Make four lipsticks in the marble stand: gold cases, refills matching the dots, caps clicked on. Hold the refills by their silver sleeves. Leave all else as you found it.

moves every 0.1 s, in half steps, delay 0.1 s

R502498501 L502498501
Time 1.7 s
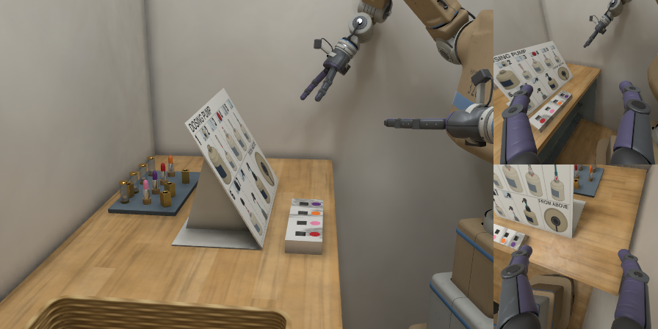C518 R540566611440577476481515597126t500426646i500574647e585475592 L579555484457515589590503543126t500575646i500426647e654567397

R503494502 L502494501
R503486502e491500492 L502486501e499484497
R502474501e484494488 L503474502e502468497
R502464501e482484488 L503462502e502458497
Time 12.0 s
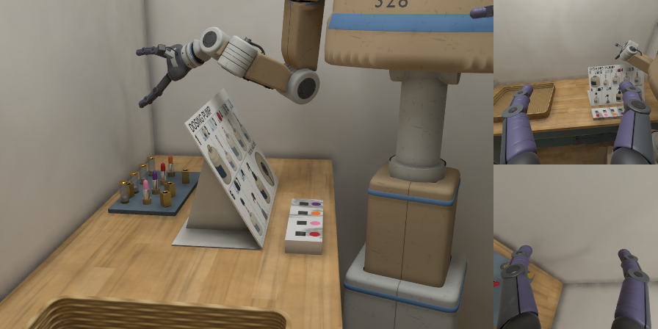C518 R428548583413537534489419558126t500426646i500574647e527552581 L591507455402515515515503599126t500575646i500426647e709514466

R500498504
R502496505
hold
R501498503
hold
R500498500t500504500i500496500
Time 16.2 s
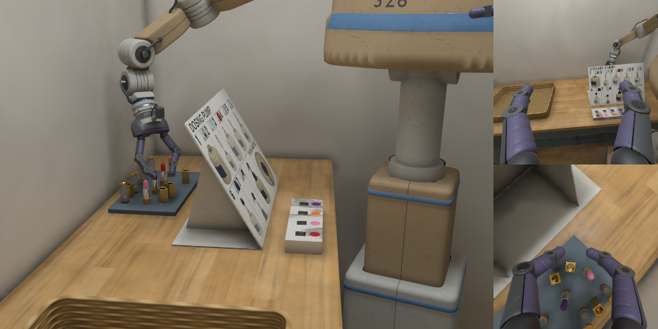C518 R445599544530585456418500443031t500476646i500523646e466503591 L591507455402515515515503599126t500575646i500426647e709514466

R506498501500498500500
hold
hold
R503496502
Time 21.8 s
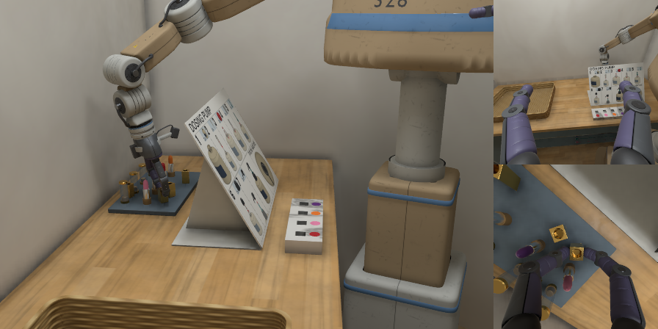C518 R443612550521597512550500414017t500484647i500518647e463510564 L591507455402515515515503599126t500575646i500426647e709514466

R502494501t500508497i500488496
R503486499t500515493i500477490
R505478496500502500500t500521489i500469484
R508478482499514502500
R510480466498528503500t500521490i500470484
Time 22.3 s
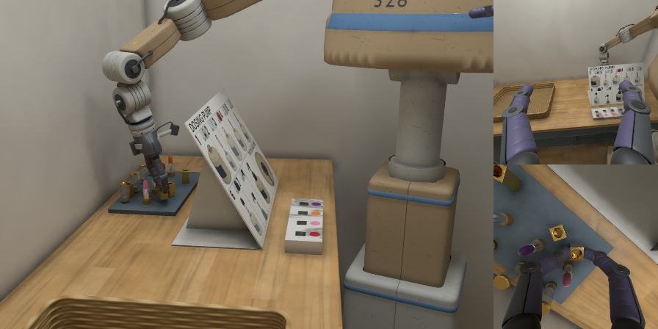C518 R443610549521597511549500413014t500486645i500516646e462509566 L591507455402515515515503599126t500575646i500426647e709514466

R513488457498536503500
R515494453500538504500i500469484
R514498451500538504500
R514498451497540505500
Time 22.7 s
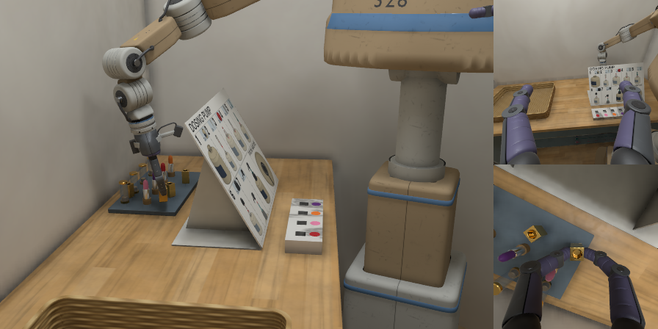C518 R445608539520598506525500403014t500486645i500516646e462509566 L591507455402515515515503599126t500575646i500426647e709514466

R511498451498538503500
R511498451498538503500
R510498453499538502500
R510496453499540502500
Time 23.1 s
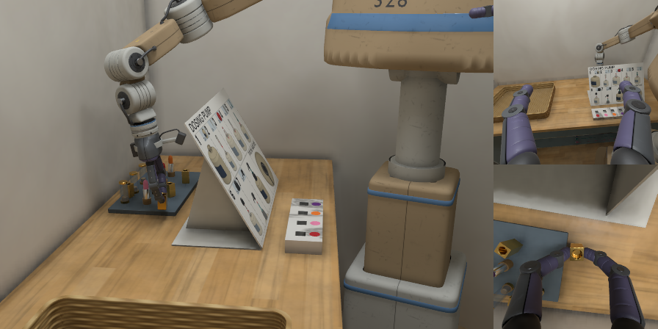C518 R447608529518598499497500400014t500486645i500516646e463511564 L591507455402515515515503599126t500575646i500426647e709514466

R510494453499540502500
R510494453500538500500
R508494454500538500500
R506492453498538499500
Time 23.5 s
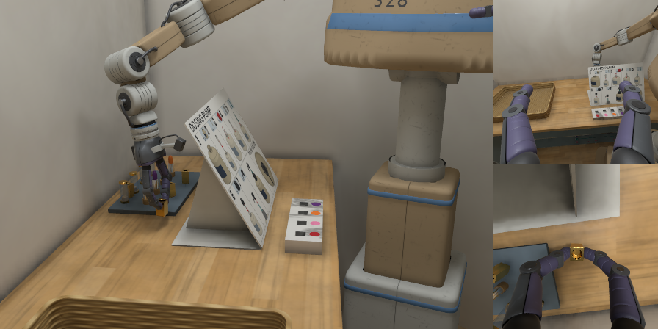C518 R449608518517598494469500405014t500486645i500516646e464513560 L591507455402515515515503599126t500575646i500426647e709514466

R503488454497538496500
R503486454496538495500
R501482453494538494500
R501482453493536492500
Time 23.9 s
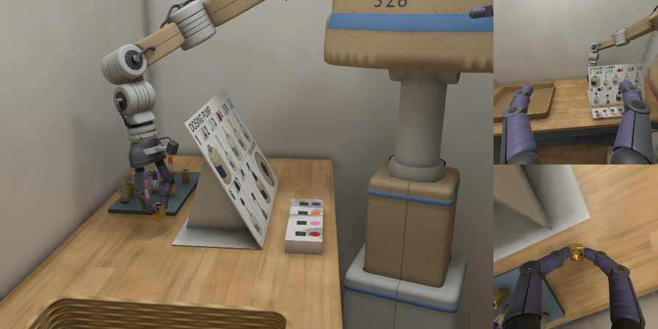C518 R449606508517598488443500418014t500486645i500516646e466514555 L591507455402515515515503599126t500575646i500426647e709514466

R500478452491536491500
R502474448490536490500
R501470445487534490500
R502468439485532489500
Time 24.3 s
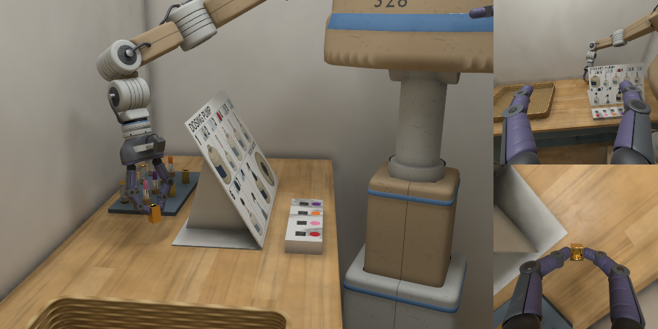C518 R449602496520595477424500436013t500486645i500516646e466514550 L591507455402515515515503599126t500575646i500426647e709514466

R503464429484532488500
R508460420481532489500
R514458409480528491500
R518460402480524491500
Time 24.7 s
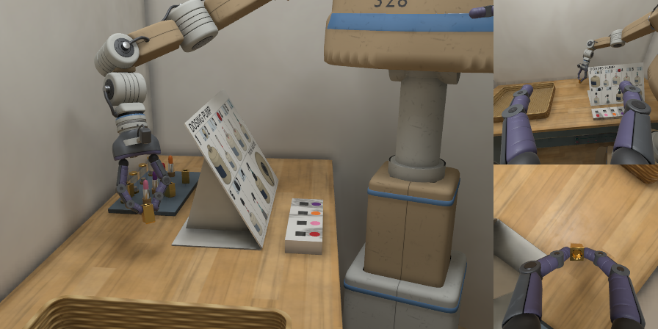C518 R449595480520590461411500455013t500486645i500516646e467514547 L591507455402515515515503599126t500575646i500426647e709514466

R525462397479520493500
R532466398482520495500
R540470399484518496500
R546474402484516496500
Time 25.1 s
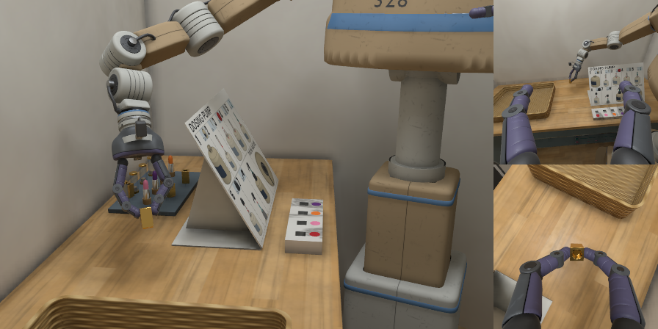C518 R455587457517583447405500469013t500486645i500516646e471516539 L591507455402515515515503599126t500575646i500426647e709514466

R554480407486518497500e528516463
R562486413488520498500e530522466
R577494419489520499500
R586502429491522500500
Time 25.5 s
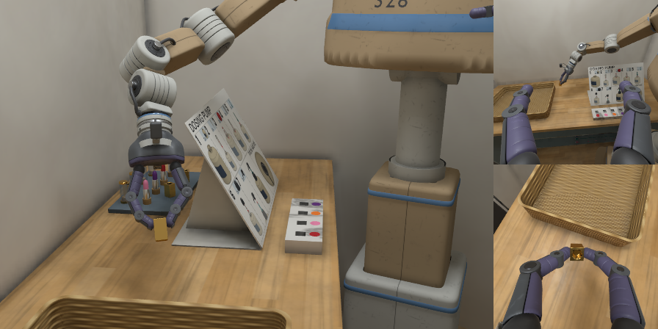C518 R466584437512577437402501482013t500486645i500516646e477519532 L591507455402515515515503599126t500575646i500426647e709514466

R595508441493524501500
R604516453495526502500
R611524470497528501500
R610528484500528500500e565542490
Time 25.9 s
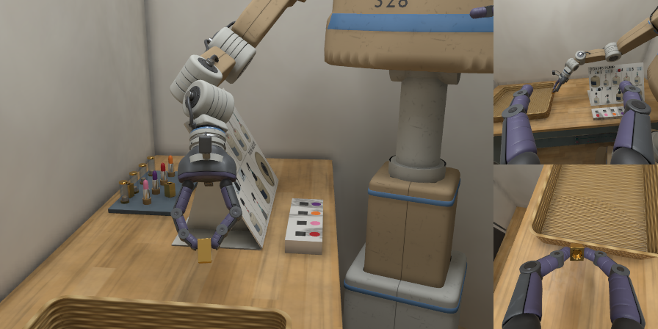C518 R487587424500575433400500500013t500486645i500516646e488529528 L591507455402515515515503599126t500575646i500426647e709514466

R609530501502526501500e561536493
R608530517504526500500e561532497
R604528535508524498500e555530503
R599528553511520497500e547528510
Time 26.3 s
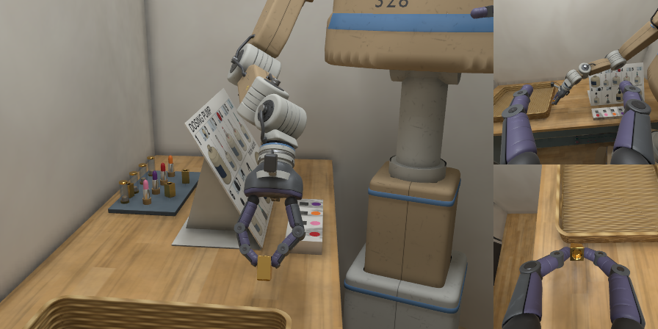C518 R509594425488577437402500519013t500486645i500516646e501537528 L592507454402515515515503599126t500575646i500426647e709514466

R579524572514514499500e531526522
R564518586515510497500e520526534
R547510600519504495500e511528550
R530504606520500493500
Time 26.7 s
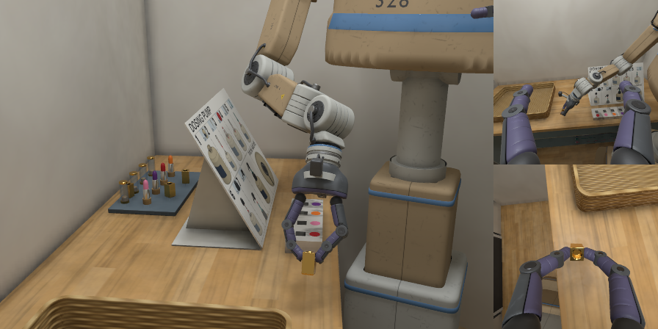C518 R526599441484583447404500529013t500486645i500516646e508543533 L592507455402515515515503599126t500575646i500426647e709514466

R515500612522496494500
R504496612521492496500
R495494612521488496500
R489494611521488496500t500519491i500469483
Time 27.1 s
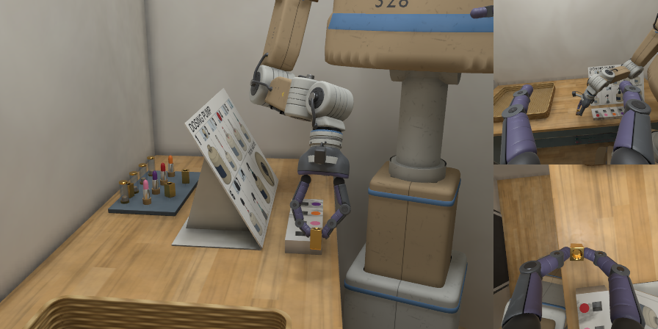C518 R530599464490591459403500525013t500486645i500516646e511550549 L592507455402515515515503599126t500575646i500426647e709514466

R485498609520488497500
R482502602519486499500
R481510588516488500500
R483516571514490499500
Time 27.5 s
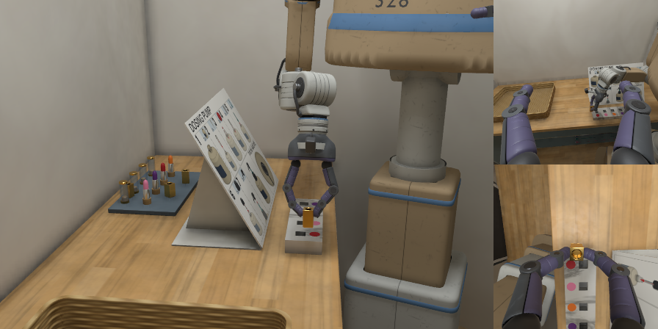C518 R527599486496596471401501516013t500486645i500516646e527554567 L592507455402515515515503599126t500575646i500426647e709514466

R488516542
R493516521
R495510509502498501500
hold
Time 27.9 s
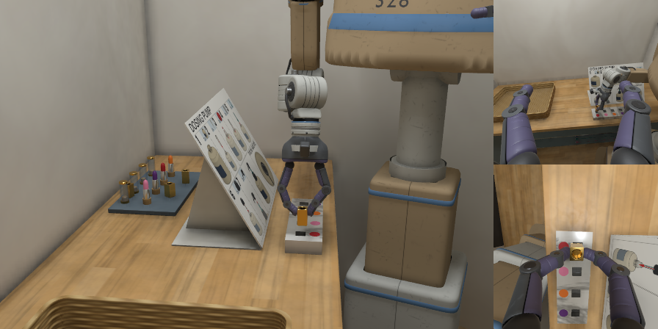C518 R526603494497597476401500513013t500486645i500516646e532553574 L592507455402515515515503599126t500575646i500426647e709514466

hold
hold
hold
R498498503
R495498504
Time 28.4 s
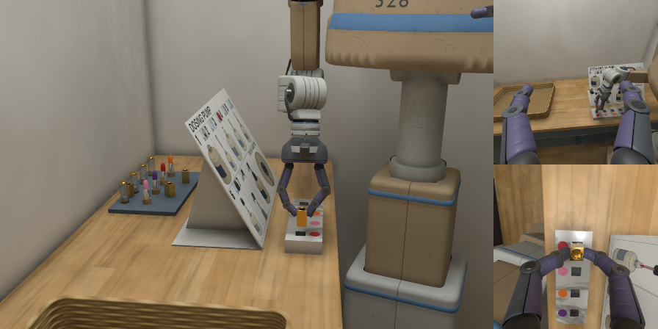C518 R525603494497597476401500512013t500486645i500516646e532553574 L592507455402515515515503599126t500575646i500426647e709514466

hold
hold
R499498502
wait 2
R498500503500502500500
R496502503500504500500
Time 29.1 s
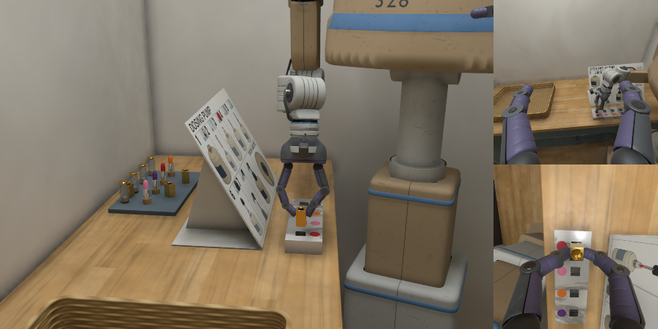C518 R525603494497597476401500512013t500486645i500516646e533553574 L592507455402515515515503599126t500575646i500426647e709514466

R497506501500504500500
R499508502
R500510504
R500510504
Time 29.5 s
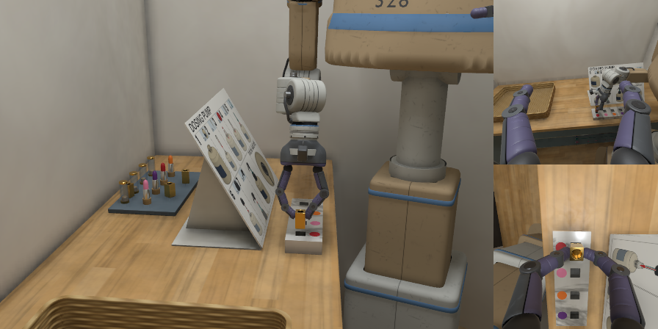C518 R525605494496597476401500515013t500486645i500516646e530553574 L592507455402515515515503599126t500575646i500426647e709514466

R499508502
R499508502
R500510504
R500510504
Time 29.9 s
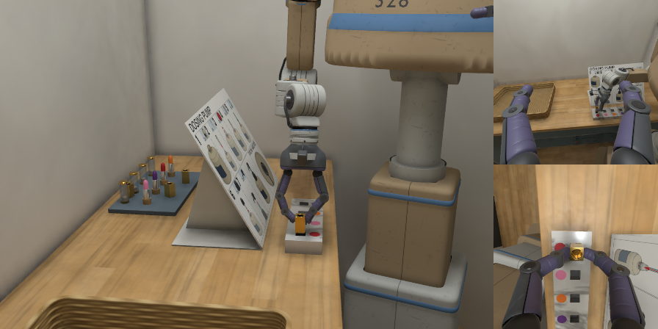C518 R525607494496597476401500515013t500486645i500516646e528553574 L592507455402515515515503599126t500575646i500426647e709514466

R499508502
R499508502
R499508502
R498510503
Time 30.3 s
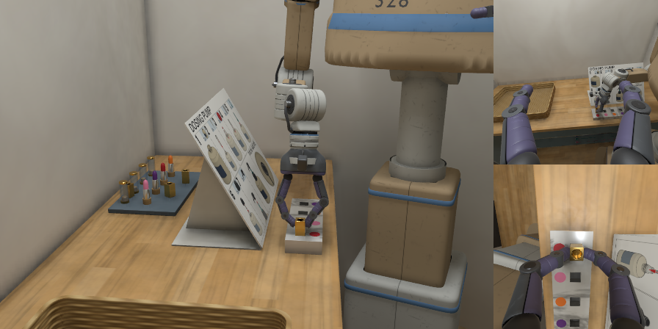C518 R525609494496597476401500515013t500486645i500516646e526553575 L592507455402515515515503599126t500575646i500426647e709514466

R498510503
R499508502
R499504502
hold
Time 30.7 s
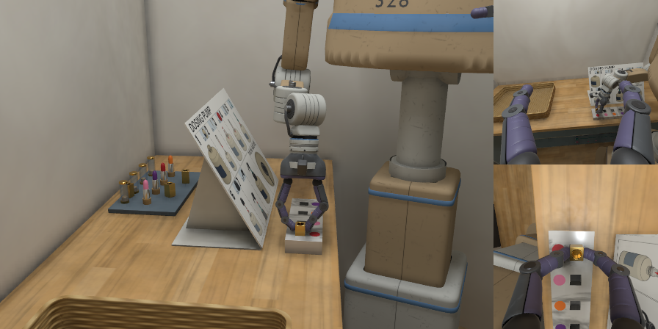C518 R525611494496597476401500515013t500486645i500516646e524553575 L592507455402515515515503599126t500575646i500426647e709514466

hold
Rt500510496i500484493
R498498503t500501500i500499500
Rt500498500i500502500
Rt500496500i500504500
R499498502t500493500i500506500
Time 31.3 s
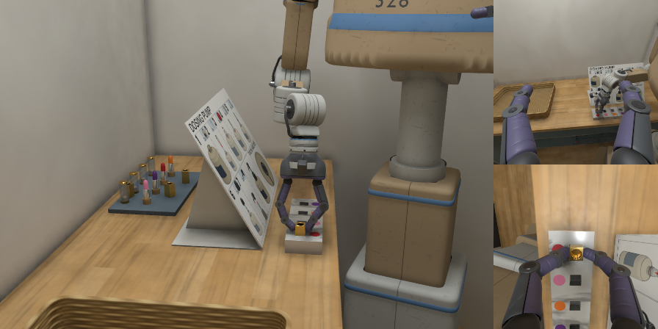C518 R525611494496597476401500515017t500484646i500517646e524553575 L592507455402515515515503599126t500575646i500426647e709514466

R499496502t500492500i500507501
R499486502t500494500i500504501
R499480497t500498500
R491480479496498500500
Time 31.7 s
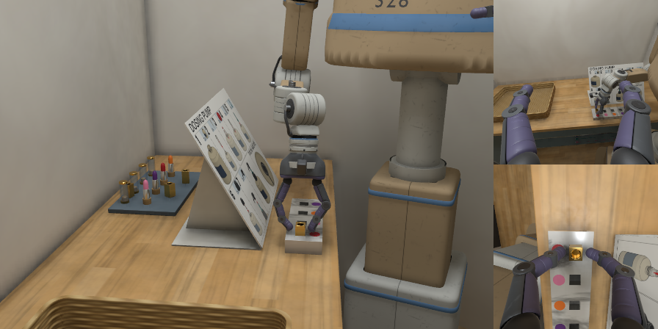C518 R525611494496597476401500515031t500476646i500524647e525553575 L592507455402515515515503599126t500575646i500426647e709514466

R483486456493494501500
R472492432490492501500e487504442
R464496413487492502500e468500430
R459496406483490502500e462496433
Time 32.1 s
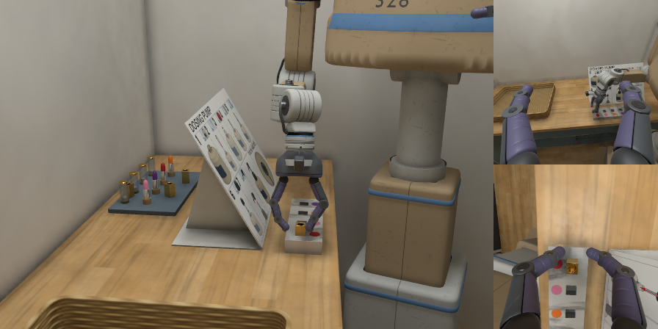C518 R521608485497596472401500511031t500476646i500524647e526554567 L592507455402515515515503599126t500575646i500426647e709514466

R457492405478490502500e462492442
R455484408472490501500e462490453
R455472420469490501500e465490469
R458456444465492501500e472494493
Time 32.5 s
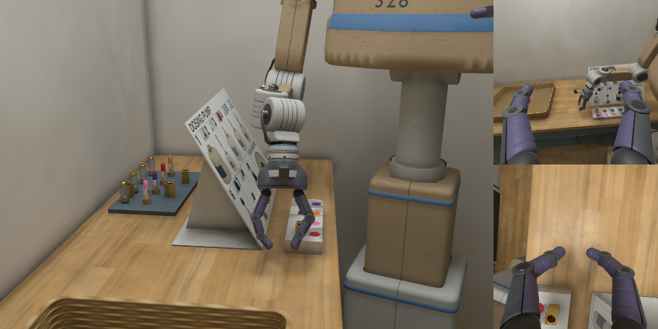C518 R513607464498591458400500504031t500476646i500524647e518552555 L592507454402515515515503599126t500575646i500426647e709514466

R462440470462494499500
R469428501462496499500
R476420523461498501500
R477412542462500499500
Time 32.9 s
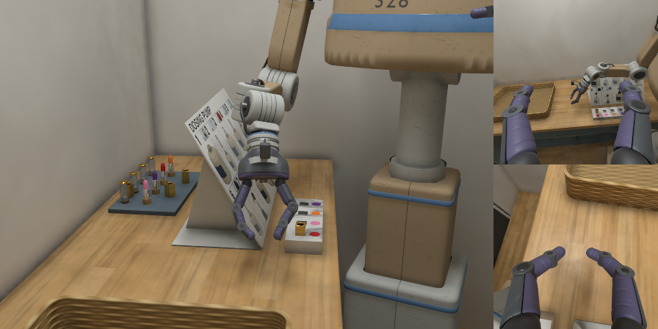C518 R505595456501578437400500499031t500476646i500524647e514552558 L591507455402515515515503599126t500575646i500426647e709514466

R479410555463500500500e492494585
R478412563468500500500
R475414569470500500500
R474418570473500499500
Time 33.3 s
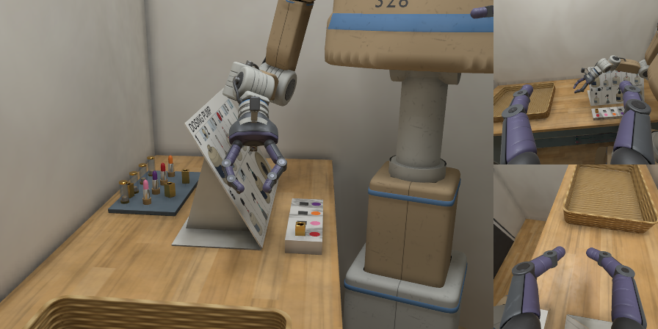C518 R500576465500559419400500499031t500476646i500524647e513551575 L592507455402515515515503599126t500575646i500426647e709514466

R471418573473500499500
R463422574475500500500
R456428574479500500500
R446434573484498500500
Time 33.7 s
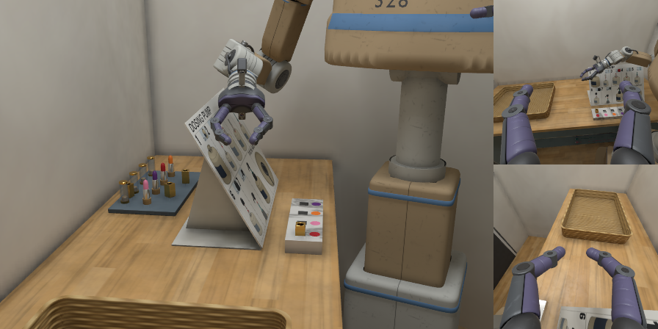C518 R494559480500543410400500500031t500476646i500524647e510545594 L591507455402515515515503599126t500575646i500426647e709514466

R434440569488496500500
R420450561494494499500
R409462557498492499500
R402476553503490499500
